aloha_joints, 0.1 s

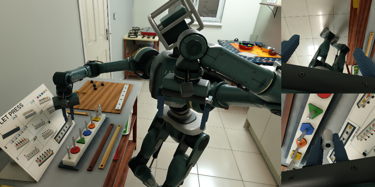R joints 78 35 -69 85 -101 103 -38, 523 -188 176, 0 1 -100, 100 -8 -1, 20. L joints 157 66 -120 104 -57 115 -111, 336 350 424, 0 0 -100, 50 -86 0, 110. Torso joints 395. Base. Camera 691 660 740, -51 -73 -47, -83 56 3
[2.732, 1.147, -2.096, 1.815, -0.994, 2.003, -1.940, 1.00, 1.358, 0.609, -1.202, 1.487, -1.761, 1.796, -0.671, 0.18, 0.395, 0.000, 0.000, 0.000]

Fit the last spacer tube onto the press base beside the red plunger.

[2.732, 1.148, -2.096, 1.815, -0.994, 2.003, -1.941, 1.00, 1.405, 0.453, -1.219, 1.347, -1.780, 1.797, -0.648, 0.00, 0.395, 0.000, 0.000, 0.000]
